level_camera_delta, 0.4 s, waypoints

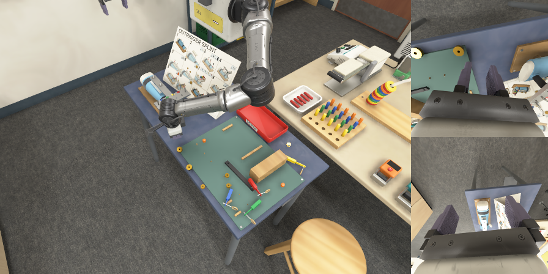R -445 587 1228, 0 100 0, 76 0 64, 94. L -134 836 648, 2 98 20, -29 -19 94, 32. Base. Camera 927, 0 80 60, 100 1 0

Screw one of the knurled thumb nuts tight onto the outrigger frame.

R500499500 L514530459504475500500 B500500500
